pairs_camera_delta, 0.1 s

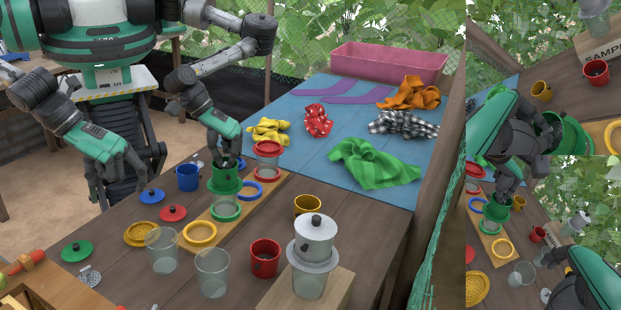R -227 53 759, 1 86 51, 100 4 -9, 81, tips 15 -1 125, 24 95 126, 6 96 126, -10 40 66, -21 39 59. L -18 20 933, 1 87 50, -97 -10 20, 0, tips 15 -37 124, 16 -55 125, 7 -43 70, -10 -40 61, -21 -40 55. Base. Camera 649, -1 -86 -51

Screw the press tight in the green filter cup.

R: position x=+0 y=+0 z=+0 grip=+1 thumb thumb_x=+0 thumb_y=-1 thumb_z=+0 index index_x=+0 index_y=+0 index_z=+0 middle middle_x=+0 middle_y=+0 middle_z=+0 ring ring_x=+0 ring_y=+0 ring_z=+0 little little_x=+0 little_y=+0 little_z=+0 | L: position x=+1 y=+1 z=+0 rotation rx=+0.2 ry=+11.0 rz=+6.4 thumb thumb_x=+1 thumb_y=-12 thumb_z=-4 index index_x=+2 index_y=+11 index_z=-4 middle middle_x=+0 middle_y=+0 middle_z=-3 ring ring_x=+0 ring_y=+0 ring_z=-2 little little_x=+0 little_y=+0 little_z=-2 | base forward=+0 left=+0 turn_left=+0.0
